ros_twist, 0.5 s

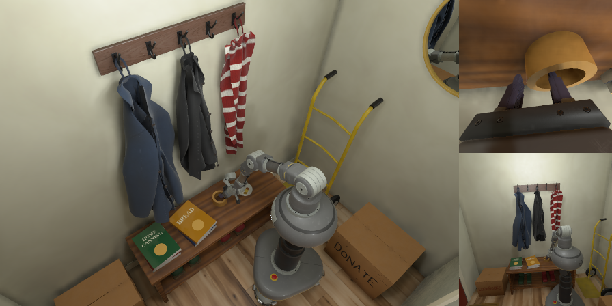R 476 -312 41, 49 -29 -82, 51 86 0, 47. Camera 305 847 1839, 7 -65 -76, -99 -14 2

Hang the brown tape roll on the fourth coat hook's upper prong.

twist: {linear: {x: 0.002, y: -0.002, z: -0.003}, angular: {x: 0.00, y: 0.00, z: 0.00}}
gripper: {position: 0.007}
